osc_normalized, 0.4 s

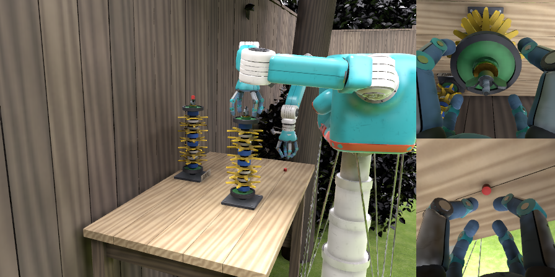R 223 -405 82, 0 0 -100, -98 -21 0, 29, tips 0 -21 123, 21 0 123, 0 21 123, -21 0 123. L 399 14 352, 0 0 -100, -54 84 0, 95, tips 0 54 123, 52 0 124, 0 -54 124, -54 0 124. Base. Camera 316 1302 543, 17 -96 -22, -98 -17 1

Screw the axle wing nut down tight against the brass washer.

[0.000, 0.000, 0.000, 0.000, 0.000, 0.000, 0.55, 0.000, 0.000, 0.000, 0.000, 0.000, 0.000, 0.000, 0.000, 0.000, 0.000, 0.000, 0.000, -0.130, 0.129, 0.023, 0.000, 0.001, 0.181, -0.52, 0.000, 0.000, 0.000, 0.000, 0.000, 0.000, 0.000, 0.000, 0.000, 0.000, 0.000, 0.000, 0.000, 0.000, 0.000]
